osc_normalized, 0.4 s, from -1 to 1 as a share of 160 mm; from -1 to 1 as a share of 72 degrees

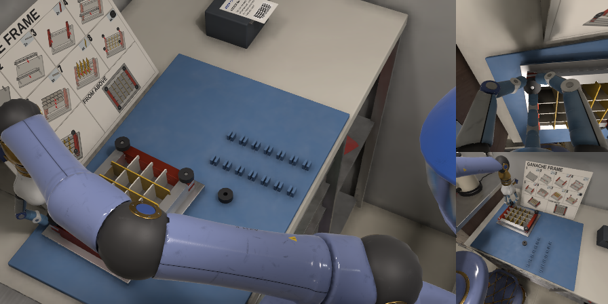R 632 46 871, 0 0 -100, -61 -79 0, 23, tips 0 -19 145, 19 4 145, -16 12 146. Base. Camera 6 505 1912, 31 -55 -78, -88 -48 -2

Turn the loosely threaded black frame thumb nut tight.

[0.007, -0.007, -0.001, 0.000, 0.002, -0.268, 0.88, 0.000, -0.004, 0.003, -0.010, 0.041, 0.003, -0.009, -0.014, -0.006, 0.000, 0.000, 0.000]
